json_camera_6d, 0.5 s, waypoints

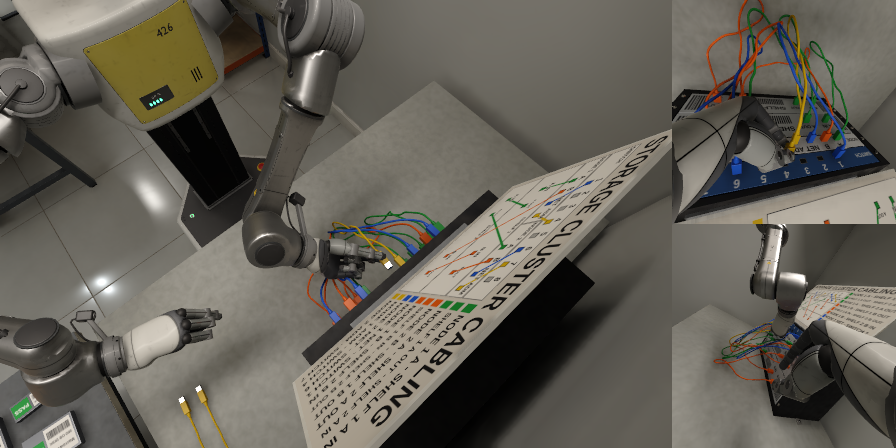R -248 188 684, 48 11 87, 80 -47 -38, 8, tips 16 34 134, 17 68 135, 7 47 80, -11 43 71. L 83 69 708, 100 6 0, 2 -39 -92, 0, tips 17 -40 135, 17 -61 137, 7 -49 68, -11 -47 60. Base. Camera 941, -1 -38 -93
{"right": {"position": [-0.248, 0.188, 0.684], "rotation": [-0.369, -0.874, 0.315, 0.798, -0.472, -0.376], "gripper": 0.008, "thumb": [0.016, 0.034, 0.134], "index": [0.017, 0.068, 0.135], "middle": [0.007, 0.047, 0.080], "ring": [-0.011, 0.043, 0.071]}, "left": {"position": [0.083, 0.069, 0.708], "rotation": [0.056, -0.918, 0.392, 0.022, -0.391, -0.920], "gripper": 0.000, "thumb": [0.017, -0.040, 0.135], "index": [0.017, -0.061, 0.137], "middle": [0.007, -0.049, 0.068], "ring": [-0.011, -0.047, 0.060]}, "base": [0.000, 0.000, 0.000]}

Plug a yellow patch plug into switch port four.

{"right": {"position": [-0.248, 0.188, 0.684], "rotation": [-0.369, -0.874, 0.314, 0.798, -0.472, -0.375], "gripper": 0.008, "thumb": [0.016, 0.034, 0.134], "index": [0.017, 0.069, 0.136], "middle": [0.007, 0.048, 0.080], "ring": [-0.011, 0.044, 0.070]}, "left": {"position": [0.083, 0.069, 0.707], "rotation": [0.053, -0.918, 0.393, 0.023, -0.393, -0.919], "gripper": 0.000, "thumb": [0.022, -0.076, 0.117], "index": [0.026, -0.020, 0.115], "middle": [0.007, -0.049, 0.068], "ring": [-0.011, -0.047, 0.060]}, "base": [0.000, 0.000, 0.000]}
